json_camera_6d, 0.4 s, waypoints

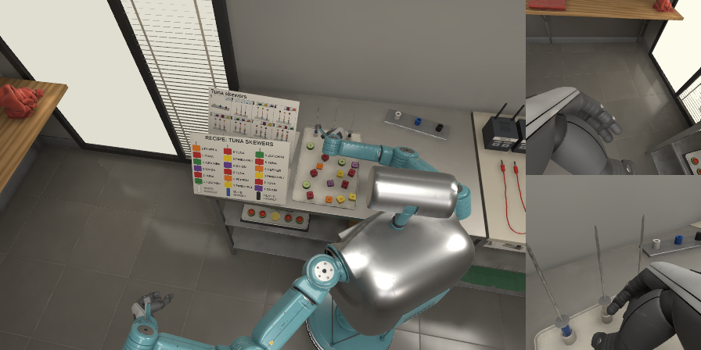R 293 -186 1644, -33 -7 94, 87 -41 28, 16, tips 15 25 124, 15 68 125, 6 44 74. L -300 365 1082, 45 -19 87, 87 -13 -48, 36, tips 15 -21 125, 21 -72 126, 4 -72 125. Base. Camera 1433, -6 -52 -85
{"right": {"position": [0.293, -0.186, 1.644], "rotation": [-0.363, -0.911, -0.196, 0.870, -0.407, 0.279], "gripper": 0.016, "thumb": [0.015, 0.025, 0.124], "index": [0.015, 0.068, 0.125], "middle": [0.006, 0.044, 0.074]}, "left": {"position": [-0.300, 0.365, 1.082], "rotation": [-0.205, -0.974, -0.101, 0.869, -0.134, -0.476], "gripper": 0.036, "thumb": [0.015, -0.021, 0.125], "index": [0.021, -0.072, 0.126], "middle": [0.004, -0.072, 0.125]}, "base": [0.000, 0.000, 0.000]}

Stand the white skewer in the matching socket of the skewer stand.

{"right": {"position": [0.341, -0.184, 1.693], "rotation": [-0.295, -0.929, -0.222, 0.934, -0.330, 0.139], "gripper": 0.020, "thumb": [0.015, 0.022, 0.124], "index": [0.015, 0.072, 0.125], "middle": [0.007, 0.043, 0.074]}, "left": {"position": [-0.300, 0.365, 1.082], "rotation": [-0.205, -0.974, -0.101, 0.869, -0.134, -0.476], "gripper": 0.036, "thumb": [0.015, -0.022, 0.125], "index": [0.021, -0.073, 0.126], "middle": [0.005, -0.073, 0.125]}, "base": [0.000, 0.000, 0.000]}
